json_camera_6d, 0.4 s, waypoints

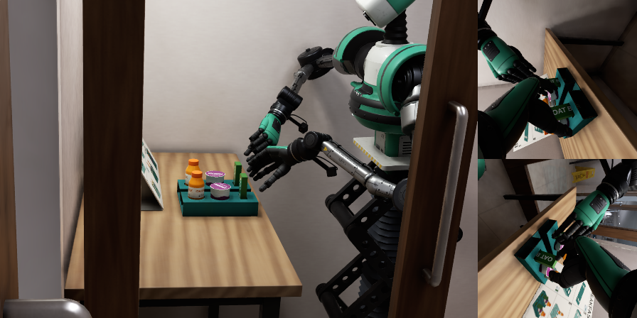R 31 -11 2011, -77 62 18, 15 44 -89, 14, tips 15 27 124, 15 68 125, 7 44 74, -10 40 66, -22 39 59. L 58 65 1898, -74 67 7, 17 28 -94, 91, tips 15 6 124, 20 -100 125, 4 -101 125, -13 -101 121, -28 -98 106. Base. Camera 699, 6 -95 -29
{"right": {"position": [0.031, -0.011, 2.011], "rotation": [0.622, 0.654, 0.431, 0.150, 0.440, -0.885], "gripper": 0.014, "thumb": [0.015, 0.027, 0.124], "index": [0.015, 0.068, 0.125], "middle": [0.007, 0.044, 0.074], "ring": [-0.010, 0.040, 0.066], "little": [-0.022, 0.039, 0.059]}, "left": {"position": [0.058, 0.065, 1.898], "rotation": [0.650, 0.688, 0.323, 0.167, 0.285, -0.944], "gripper": 0.091, "thumb": [0.015, 0.006, 0.124], "index": [0.020, -0.100, 0.125], "middle": [0.004, -0.101, 0.125], "ring": [-0.013, -0.101, 0.121], "little": [-0.028, -0.098, 0.106]}, "base": [0.000, 0.000, 0.000]}

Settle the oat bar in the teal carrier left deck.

{"right": {"position": [0.021, -0.043, 1.994], "rotation": [0.679, 0.635, 0.368, 0.148, 0.373, -0.916], "gripper": 0.021, "thumb": [0.015, 0.021, 0.124], "index": [0.015, 0.072, 0.125], "middle": [0.007, 0.043, 0.074], "ring": [-0.010, 0.040, 0.066], "little": [-0.021, 0.039, 0.059]}, "left": {"position": [0.058, 0.064, 1.899], "rotation": [0.650, 0.688, 0.323, 0.167, 0.285, -0.944], "gripper": 0.092, "thumb": [0.015, 0.007, 0.124], "index": [0.021, -0.100, 0.125], "middle": [0.004, -0.101, 0.125], "ring": [-0.013, -0.101, 0.121], "little": [-0.028, -0.101, 0.105]}, "base": [0.000, 0.000, 0.000]}
